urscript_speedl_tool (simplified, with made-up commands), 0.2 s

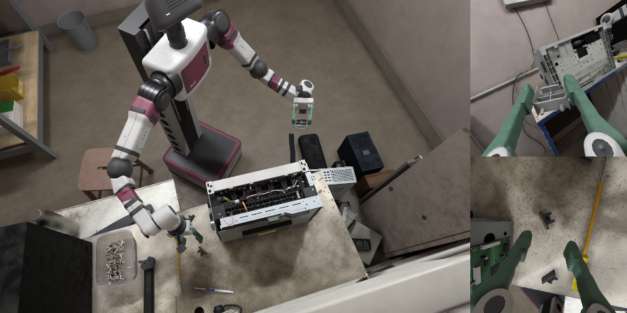R -208 1138 183, 26 94 -22, -96 25 -8, 54. L 248 1062 667, -20 -21 -96, -97 15 17, 48. Camera 1216, -3 90 43, 100 3 0

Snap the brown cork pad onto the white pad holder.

right: speedl(in_tool([-0.016, -0.001, 0.012, -0.43, -0.09, 1.31]), a=5)
right: rq_move(117)
left: speedl(in_tool([0.000, 0.000, 0.000, 0.00, 0.00, 0.00]), a=5)
left: rq_move(158)
